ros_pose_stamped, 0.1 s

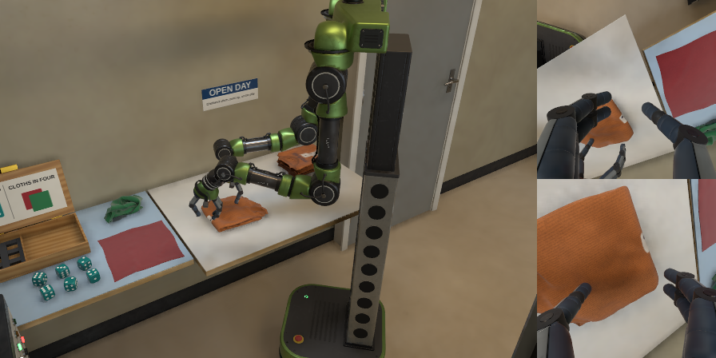R 513 -24 883, 33 11 -94, 87 35 34, 100, tips 0 -58 146, 12 59 147, -12 59 147. L 507 213 968, 12 -13 -98, 98 20 9, 41, tips 0 30 146, 12 -29 147, -12 -29 147. Base. Camera -17 1557 1981, 18 -84 -52, -98 -20 -1
right_pose: {position: {x: 0.5126, y: -0.0238, z: 0.8827}, orientation: {x: 0.552, y: 0.815, z: 0.138, w: 0.106}}
right_gripper: {position: 0.0996}
right_thumb: {thumb_x: 0.0000, thumb_y: -0.0580, thumb_z: 0.1463}
right_index: {index_x: 0.0115, index_y: 0.0587, index_z: 0.1469}
right_middle: {middle_x: -0.0115, middle_y: 0.0587, middle_z: 0.1469}
left_pose: {position: {x: 0.5072, y: 0.2129, z: 0.9681}, orientation: {x: 0.634, y: 0.769, z: -0.010, w: 0.087}}
left_gripper: {position: 0.0412}
left_thumb: {thumb_x: 0.0000, thumb_y: 0.0297, thumb_z: 0.1457}
left_index: {index_x: 0.0115, index_y: -0.0285, index_z: 0.1469}
left_middle: {middle_x: -0.0115, middle_y: -0.0285, middle_z: 0.1469}
base: {forward: 0.0000, left: 0.0000, turn_left: 0.000}

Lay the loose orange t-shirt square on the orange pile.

right_pose: {position: {x: 0.5201, y: -0.0230, z: 0.8849}, orientation: {x: 0.629, y: 0.759, z: 0.143, w: 0.089}}
right_gripper: {position: 0.0962}
right_thumb: {thumb_x: 0.0000, thumb_y: -0.0590, thumb_z: 0.1453}
right_index: {index_x: 0.0115, index_y: 0.0577, index_z: 0.1469}
right_middle: {middle_x: -0.0115, middle_y: 0.0577, middle_z: 0.1470}
left_pose: {position: {x: 0.5071, y: 0.2129, z: 0.9681}, orientation: {x: 0.634, y: 0.769, z: -0.010, w: 0.087}}
left_gripper: {position: 0.0414}
left_thumb: {thumb_x: 0.0000, thumb_y: 0.0290, thumb_z: 0.1456}
left_index: {index_x: 0.0115, index_y: -0.0287, index_z: 0.1469}
left_middle: {middle_x: -0.0115, middle_y: -0.0287, middle_z: 0.1468}
base: {forward: 0.0001, left: 0.0001, turn_left: 0.000}
